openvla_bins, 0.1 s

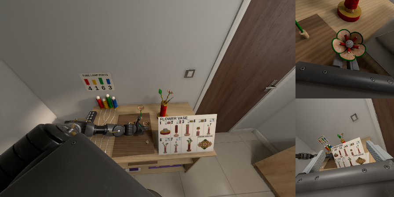R 602 226 283, -43 -54 73, 86 0 51, 110. L -14 248 860, 58 14 80, 66 49 -57, 12. Base. Head 33 41. Camera 809, 0 -75 -66

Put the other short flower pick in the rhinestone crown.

128 128 128 128 128 128 255 128 125 126 128 128 128 0 128 128 128 128 128
